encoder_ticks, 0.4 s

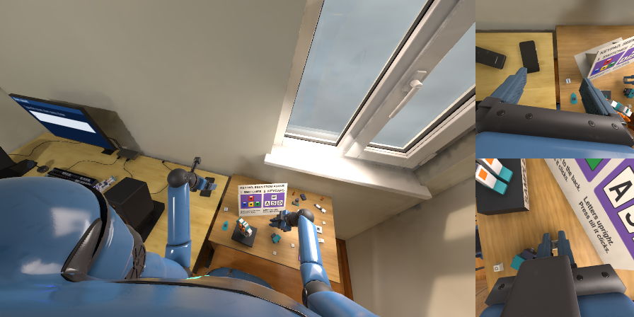R joints -2 6 69 34 -76 -96, 456 -82 791, 1 54 -84, 100 -1 0, 14. L joints 20 -5 128 16 -95 153, 467 292 1039, 51 -11 -85, -21 -98 0, 94. Torso joints 788. Base. Camera 105 22 1711, 63 18 -76, 28 -96 0
2027,2120,2831,2434,1183,953,14,2277,1987,3508,2233,967,3788,94,788,0,0,2048

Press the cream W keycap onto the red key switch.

2035,1998,3031,2383,1258,1246,9,2278,1986,3508,2233,967,3788,94,788,0,0,2048
